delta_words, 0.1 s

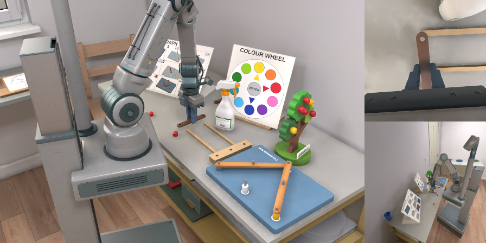R 8 801 1342, 0 100 1, 57 0 -82, 20. Camera 852, -2 52 86, 100 4 0

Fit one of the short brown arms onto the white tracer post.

R right 21 up 12 near 53 ccw 5 close 20
